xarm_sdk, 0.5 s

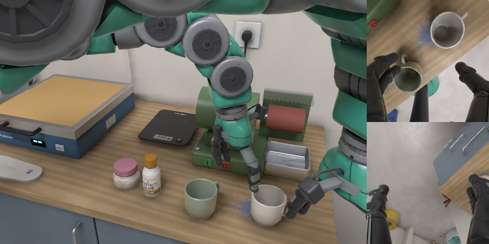R 468 -489 203, 0 0 -100, 39 92 0, 126, tips 0 -75 146, 12 74 147, -12 74 147. L 595 -254 134, 17 -7 -98, -35 -94 1, 92, tips 0 55 145, 12 -54 147, -12 -54 147. Camera 111 -533 550, 65 59 -48, 67 -74 0
right.set_servo_cartesian([468.2, -488.9, 202.8, -179.9, 0.0, 156.9])
right.set_gripper_position(850)
right.move_thumb(0.0, -74.9, 145.6)
right.move_index(11.5, 73.7, 146.7)
right.move_middle(-11.5, 73.7, 146.7)
left.set_servo_cartesian([594.9, -254.1, 133.8, 179.5, -10.6, -20.1])
left.set_gripper_position(617)
left.move_thumb(0.0, 54.9, 145.4)
left.move_index(11.5, -54.2, 146.9)
left.move_middle(-11.5, -53.5, 146.9)

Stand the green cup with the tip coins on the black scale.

right.set_servo_cartesian([468.5, -488.6, 202.7, -179.8, 0.0, 156.9])
left.set_servo_cartesian([557.2, -188.3, 107.5, 179.9, -10.2, -20.0])
left.set_gripper_position(622)
left.move_thumb(0.0, 55.9, 145.4)
left.move_index(11.5, -54.1, 146.8)
left.move_middle(-11.5, -53.8, 146.9)
